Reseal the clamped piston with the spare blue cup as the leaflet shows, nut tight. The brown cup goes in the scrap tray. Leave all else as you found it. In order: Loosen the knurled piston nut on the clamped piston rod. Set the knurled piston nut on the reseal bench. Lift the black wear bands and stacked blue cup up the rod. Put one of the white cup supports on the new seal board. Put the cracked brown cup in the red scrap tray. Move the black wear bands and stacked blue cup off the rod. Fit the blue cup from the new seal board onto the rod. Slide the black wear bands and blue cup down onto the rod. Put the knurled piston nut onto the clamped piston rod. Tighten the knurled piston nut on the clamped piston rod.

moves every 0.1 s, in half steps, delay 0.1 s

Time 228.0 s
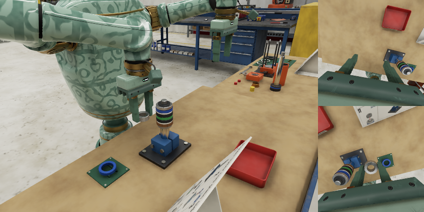C527 R485576378500600500430500428037e420503351 L549551438501600500437500423075e563505509

R494604487499498498500 L409532444e482514422
R498604497499498498500 L409532444
R500604500 L409532444
R503604500 L409532444
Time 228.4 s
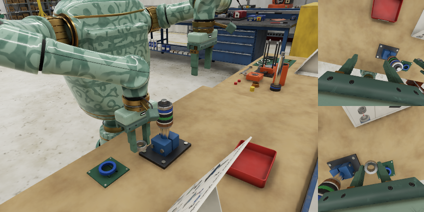C527 R483598374500600500431500427037e421514349 L530559426500600500437501423075e559507492

R501598502 L409532444
R501584502 L410532446e452520419
R500560500 L418528450
R501540502 L430524457
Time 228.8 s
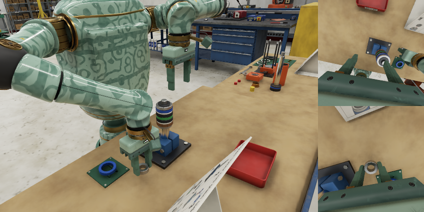C527 R483621374500600500431500427037e427527350 L508566413500600501436501423075e547510471

R501524502 L458514476
R501512502 L485504493
R501504502
L501498502500498500500
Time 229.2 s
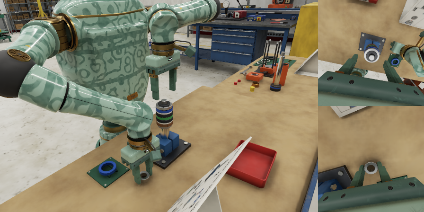C527 R483625374500600500431500427037e427530350 L501569409500600500437500423075e544511467

hold
hold
L500500500
hold
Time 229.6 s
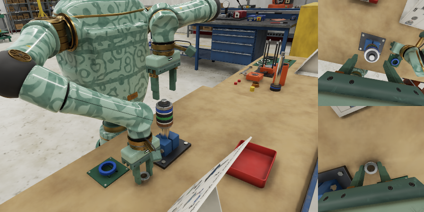C527 R483625374500600500431500427037e427530350 L501569409500600500437500422075e543511467

R498500501500500500538 L500506500
L496534498
R498492501 L493568497
R498464501 L496588498
